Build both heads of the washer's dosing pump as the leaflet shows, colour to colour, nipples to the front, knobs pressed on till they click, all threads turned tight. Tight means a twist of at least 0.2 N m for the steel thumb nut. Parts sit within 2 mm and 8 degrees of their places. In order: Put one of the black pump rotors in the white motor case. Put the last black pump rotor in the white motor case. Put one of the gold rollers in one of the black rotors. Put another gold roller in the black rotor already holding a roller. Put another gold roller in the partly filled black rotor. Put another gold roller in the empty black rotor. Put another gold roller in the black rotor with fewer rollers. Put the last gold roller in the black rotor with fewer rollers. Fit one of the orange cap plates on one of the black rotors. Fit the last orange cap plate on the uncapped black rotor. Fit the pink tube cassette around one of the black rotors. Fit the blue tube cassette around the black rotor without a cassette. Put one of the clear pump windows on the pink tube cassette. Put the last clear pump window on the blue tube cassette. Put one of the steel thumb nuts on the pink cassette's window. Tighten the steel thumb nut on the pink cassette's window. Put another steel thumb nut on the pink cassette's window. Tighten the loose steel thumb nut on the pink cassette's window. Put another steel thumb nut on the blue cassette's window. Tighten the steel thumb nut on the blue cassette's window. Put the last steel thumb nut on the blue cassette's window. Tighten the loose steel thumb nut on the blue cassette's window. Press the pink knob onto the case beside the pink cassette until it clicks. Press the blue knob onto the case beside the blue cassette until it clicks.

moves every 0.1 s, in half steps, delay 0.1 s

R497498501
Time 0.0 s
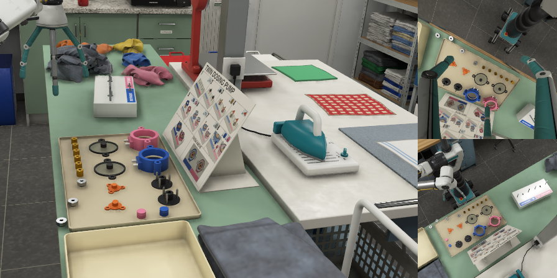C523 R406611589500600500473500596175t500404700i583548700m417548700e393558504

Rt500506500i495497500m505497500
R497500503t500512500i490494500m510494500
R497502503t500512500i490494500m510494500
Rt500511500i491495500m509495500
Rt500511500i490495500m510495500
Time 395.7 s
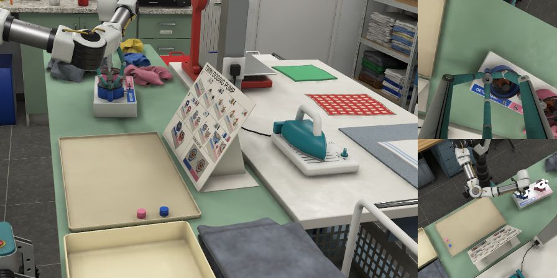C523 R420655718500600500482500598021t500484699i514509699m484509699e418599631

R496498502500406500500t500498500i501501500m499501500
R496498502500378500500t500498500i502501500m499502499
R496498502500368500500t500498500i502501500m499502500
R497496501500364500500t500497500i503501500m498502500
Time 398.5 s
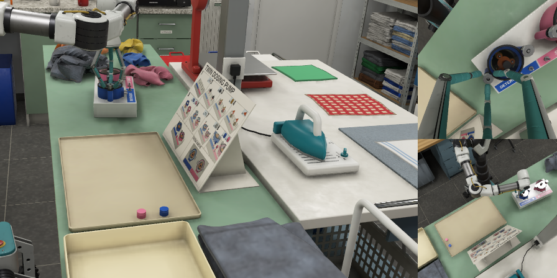C523 R420655718500600500571500571032t500477700i519512700m481512699e421585629

R497498501500452500500
hold
hold
hold
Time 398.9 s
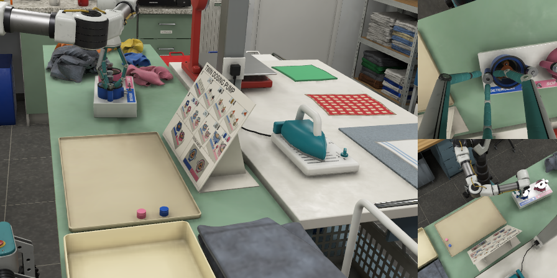C523 R420655718500600500546500589032t500477700i519512700m481512699e421585629

Rt500503500i497498500m502498500
Rt500505500i495497500m504497500
Rt500505500m504497500
Rt500505500i495497500m504497500
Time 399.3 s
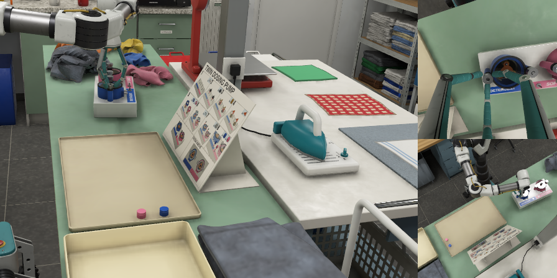C523 R420655718500600500546500589024t500482700i516509700m483510700e421585629

Rt500505500i499499500m500500499
Rt500501500i497498499m503499499
Rt500505498i492495497m509495497
Rt500509497i487492495m514492496
R497498501500506500500t500509497
R497498501500544500500t500509497i487493495
R497498501500588500500i486493495
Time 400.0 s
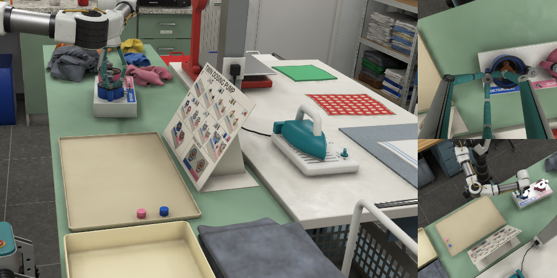C523 R420655718500600500548500588021t500484699i515508700m484509699e421585629

R497498501500622500500m513492495
R497498501498634499500t500507498i487496496m510492496
R497498501498636499500t500506498m509492497
R497498501498636499500i487497496m508492497
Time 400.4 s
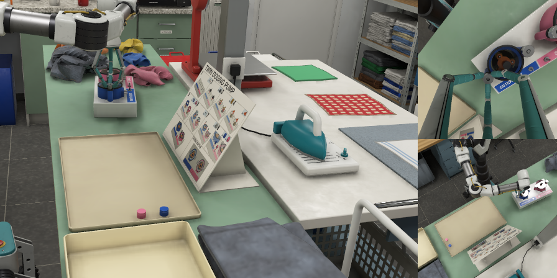C523 R420655718500600500592500539021t500484699i515507700m485510699e421586629

R498498499500638500500t500507498i486497496m509492497
R497498498500638500500t500509497i485496495m510491496
R497498498500638500500t500510496i483495494m512491495
R497498498500638500500t500511496m512491495
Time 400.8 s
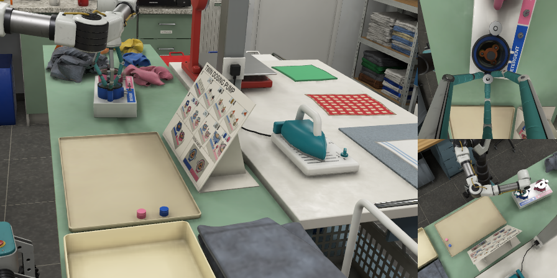C523 R420655718500600500592500460021t500484699i515508700m485509699e420587629

R497498498498638499500
R497496498498638499500
R497496498498638499500
R495496497500638500500
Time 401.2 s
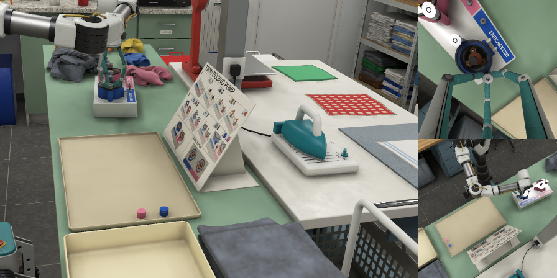C523 R420655718500600500535500406020t500484699i515507700m485508699e420589630

R495498497500638500500
R495498497500636500500
R495496497500636500500
R494496499500636500500
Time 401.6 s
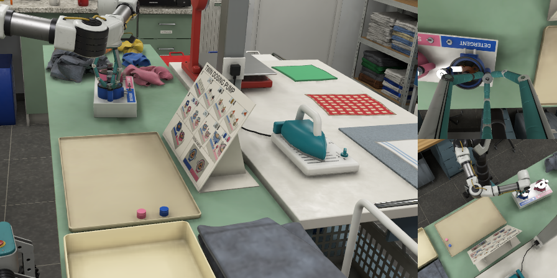C523 R420655718500600500457500410021t500483699i515507699m485507699e420591629

R494496499499638502500
R494496499499638502500i484497495
R493496500499638502500
R493496500498638499500
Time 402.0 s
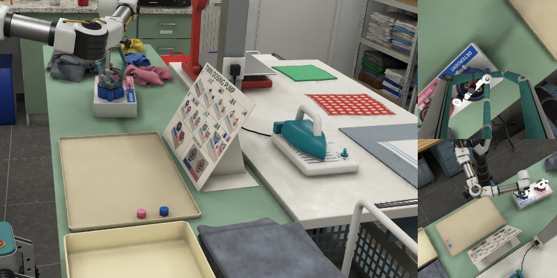C523 R421655718499600500405499469020t500483699i514507699m484508699e420593629

R493496500498638499500
R493498500500636500500
R492498502500636500500i486495495m515493495
R493496503500636500500
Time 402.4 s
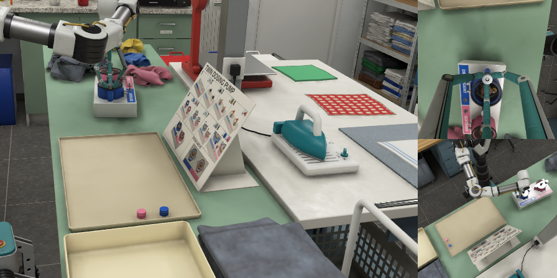C523 R420655718500600500412500547021t500484699i513509699m483507699e419596629

R493496503500638500500
R495496501500630500500
R495496501500594500500
hold
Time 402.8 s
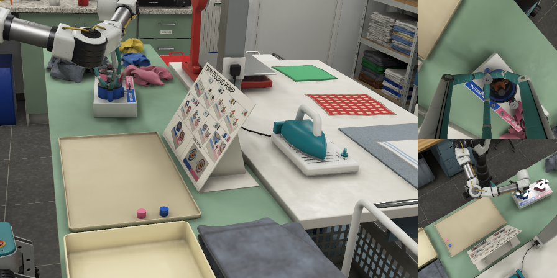C523 R420655718500600500470500595020t500484699i513509699m483508699e418599630

R496496502
Rt500510497i486494495
hold
hold
R496496502500492500500t500505499i493497498m508496498
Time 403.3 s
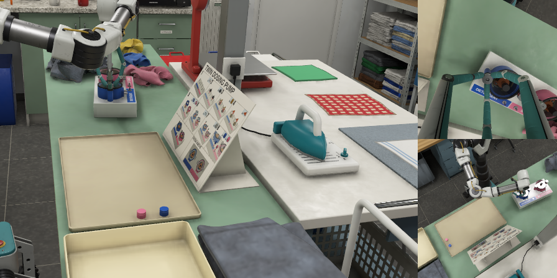C523 R420655718500600500483500599020t500484699i513508699m483508699e418599630

R496496502500480500500t500501500i500501500m500500501
R497496501500442500500t500499500i501501500m499501500
R497498501500406500500t500499500i501501500m499501500
R497498501500378500500t500499499i502501499m499502499
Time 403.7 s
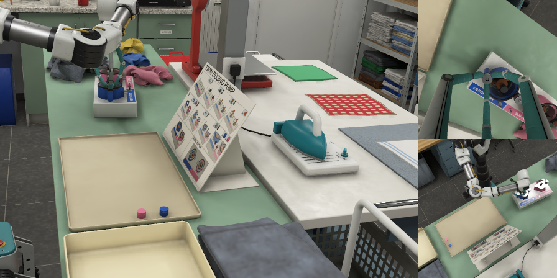C523 R420655718500600500457499590025t500482699i515510699m481509700e419598630

R497498501500368500500t500498500i503501500m499502500
R497498501500366500500t500497500m498501500
R497498501500364500500t500498500m499500500
R499498502500364500500
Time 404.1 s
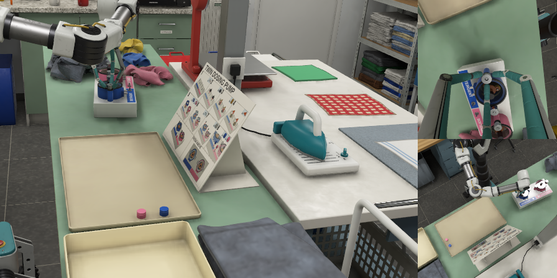C523 R420655718499600500406499534030t500479699i517510699m480510700e419595630

R499498502501364498500i502501500m500501500
R497498501500364500500t500499500
R497498501500364500500i502501500
R497496501500366500500t500499501m500501500
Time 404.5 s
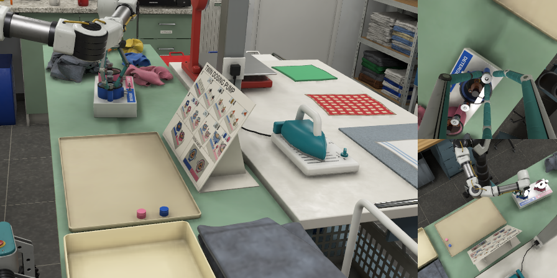C523 R420655718499600500410499457032t500478699i519511699m480511700e420592630

R496498502500366500500
R496498502500366500500
R497498501500364500500
R497498501500364500500
